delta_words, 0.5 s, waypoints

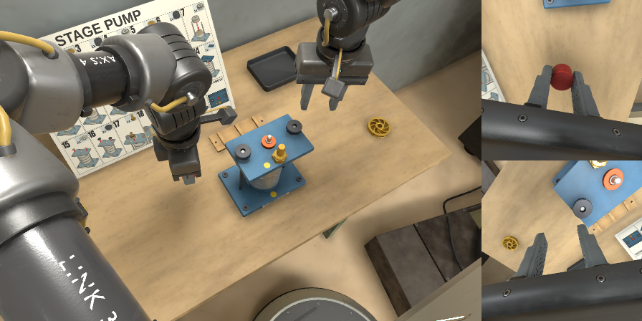R 157 500 406, 0 100 0, -100 0 0, 42. L -85 600 313, 0 100 0, 21 0 -98, 27. Camera 739, 2 87 49, 100 -3 0

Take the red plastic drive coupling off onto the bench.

R left 83 down 25 near 40 cw 1 L left 30 down 100 near 10 ccw 18 close 11
